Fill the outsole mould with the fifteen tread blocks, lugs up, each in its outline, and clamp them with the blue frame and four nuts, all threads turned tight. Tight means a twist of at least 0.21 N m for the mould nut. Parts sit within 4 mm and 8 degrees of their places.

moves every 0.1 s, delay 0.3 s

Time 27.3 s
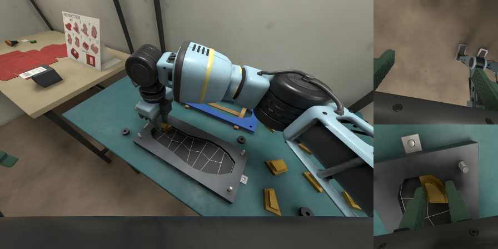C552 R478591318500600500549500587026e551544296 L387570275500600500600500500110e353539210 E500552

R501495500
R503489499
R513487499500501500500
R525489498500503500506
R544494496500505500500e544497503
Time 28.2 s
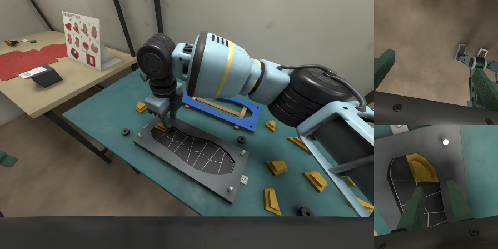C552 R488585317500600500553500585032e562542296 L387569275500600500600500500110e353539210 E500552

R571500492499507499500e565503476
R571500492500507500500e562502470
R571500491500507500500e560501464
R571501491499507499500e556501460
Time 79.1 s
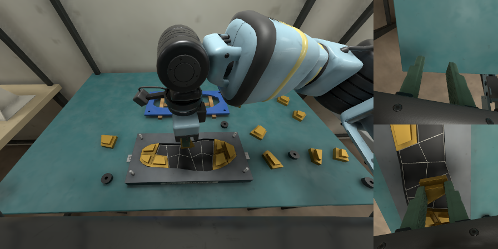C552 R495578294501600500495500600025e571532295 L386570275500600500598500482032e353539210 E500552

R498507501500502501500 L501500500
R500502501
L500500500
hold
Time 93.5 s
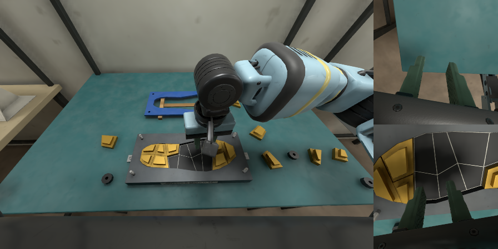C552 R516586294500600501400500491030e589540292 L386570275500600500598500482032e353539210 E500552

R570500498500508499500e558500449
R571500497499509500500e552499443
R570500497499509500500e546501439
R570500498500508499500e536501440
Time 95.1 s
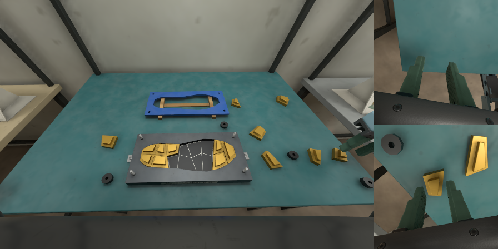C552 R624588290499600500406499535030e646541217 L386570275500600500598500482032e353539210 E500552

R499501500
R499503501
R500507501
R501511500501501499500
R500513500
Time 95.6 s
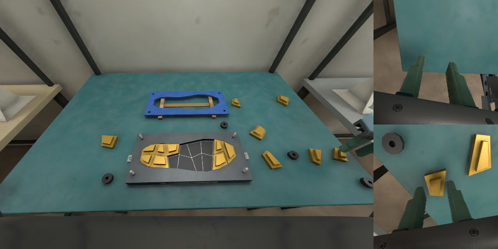C552 R624588290500600500406500535030e646541216 L386570275500600500598500482032e353539210 E500552

R500513500500500500500
R500509500
R500505500
hold
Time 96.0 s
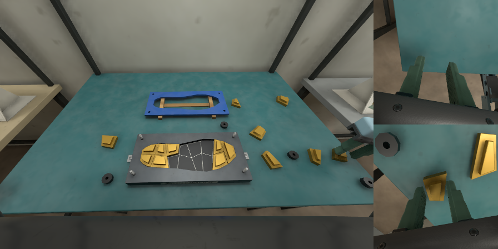C552 R624593290501600500407500536030e646541216 L386570275500600500598500482032e353539210 E500552

hold
R500500500500500500478
hold
hold
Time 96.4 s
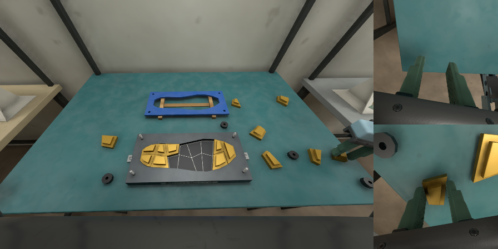C552 R624595290500600500407500536030e646541216 L386570275500600500598500482032e353539210 E500552

hold
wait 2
R498494500500501500500
R495486500500503500500
R484472500500509500500
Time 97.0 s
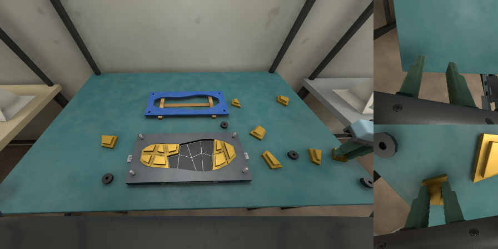C552 R624595290500600500407500536018e646541216 L386570275500600500598500482032e353539210 E500552

R470463499500516499500
R455469499500525499500
R445480499500531500500
R442491498500533500500e494498534 Le501500500
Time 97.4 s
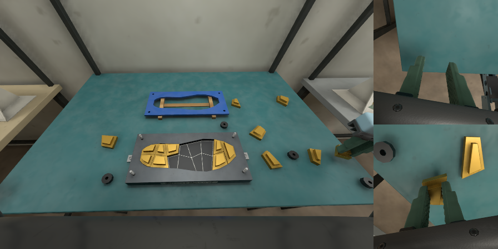C552 R620587290500600500410500544018e646541217 L386570275500600500598500482032e353539210 E500552

R441497498500533500500e492496538
R441499498501533500500e489495542
R441500498501534500500
R441500498500534500500
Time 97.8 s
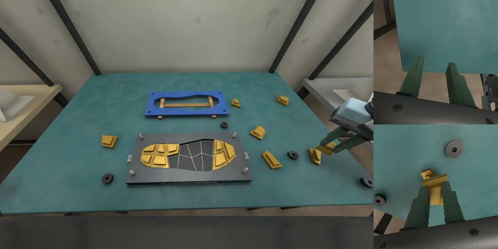C552 R596580289501600500438500579018e645541229 L386570275500600500598500482032e353540210 E500552

R439500499500534500500e474486552
R439500498501535500500e468479550 Le501497499
R437499498501536500500e462478550
R436500498501537501500
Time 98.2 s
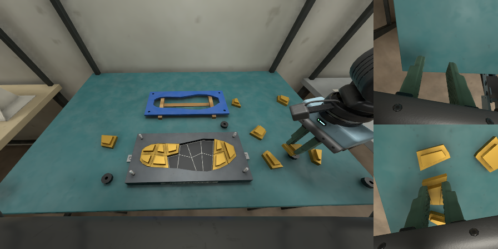C552 R571579288500600500482501598018e638539249 L386569275500600500598500482032e353540210 E500552

R434499499501538501500
R433499498501538501500
R432500498501538500500e437485539
R432500498501538500500e435486532
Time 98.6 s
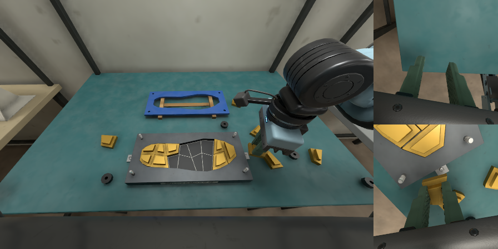C552 R544579287500600500535500594018e622530271 L386569275499600500598500482032e353539210 E500552

R432501498501538501500e433488525
R435504499501537501500e435490517
R445509499501531501500
R458513499500524501500
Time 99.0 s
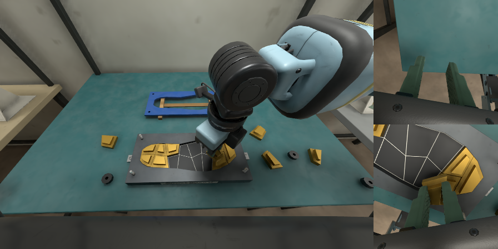C552 R515580286501600500579499561018e595525288 L386570275500600500598500482032e353539210 E500552

R476511501500515501500
R490510501500507501500
R497505501
hold
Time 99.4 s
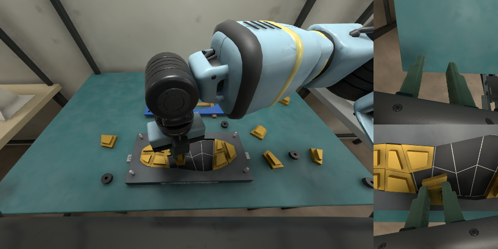C552 R494583285501600500597499524018e571522294 L386569275500600500598500482032e353539210 E500552

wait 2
R500500500
R500502501
R499503501500501500500
R498503501
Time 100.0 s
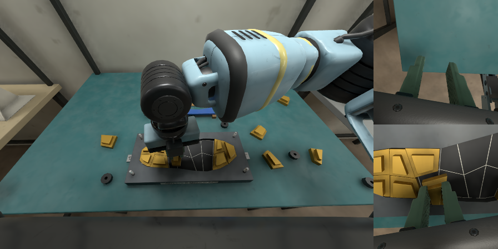C552 R492585286500600500598500521018e568524294 L386569275500600500598500482032e353539210 E500552

R499503500
R500504500
R500505500
R500506500
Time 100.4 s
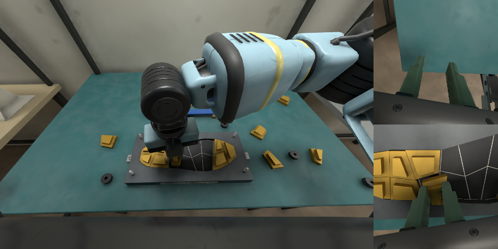C552 R492586286500600500598500520018e568524294 L386569275500600500598500482032e353539210 E500552

R499505500
R497503499
R496501499
R496501500
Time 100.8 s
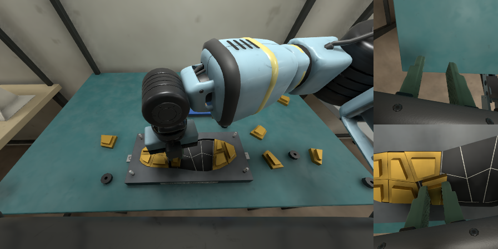C552 R492588286500600500598500520018e568526295 L386569275500600500598500482032e353539210 E500552

R496501500
R496501499
R497501499
R498500500
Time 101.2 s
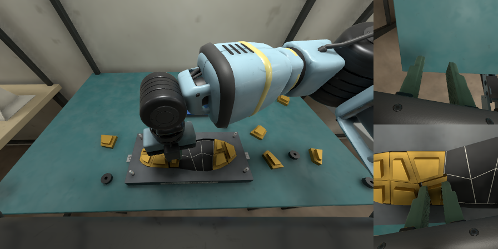C552 R490590286500600500598500520018e566527295 L386569275500600500598500482032e353539210 E500552

hold
hold
R499501500500500500510
R499501500500500500506
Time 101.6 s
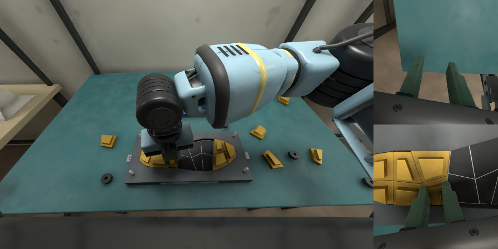C552 R489590286500600500598500520018e565527295 L386569275500600500598500482032e353539210 E500552

hold
hold
R500500500
hold
hold
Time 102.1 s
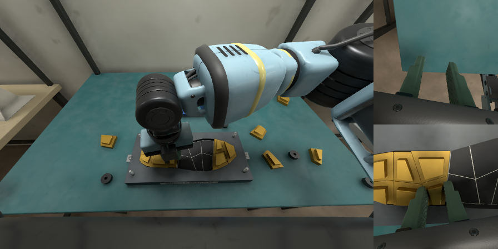C552 R489590286500600500598500520024e565527295 L386569275500600500598500482032e353539210 E500552

R500495500 L502500501500498500511
R502491501 L507500504500494500500
R507488507500498500500 L517500510500485500500
R514489515500495500513e517493498 L526500517500475500500
R525493527500490500500e527496497 L535500523500467500500
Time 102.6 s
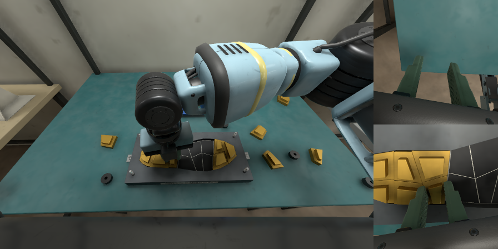C552 R489589286500600500598500520024e565527295 L387569275500600500599500485042e353539210 E500552

R535498537500487500500 L540501526500462500500
R542501543499485500500 L543501527500459500500e510500554
R544500546500483500500 L544501528500458500500e514497553
R546501547500482500500 L544507528501457501500e518498552
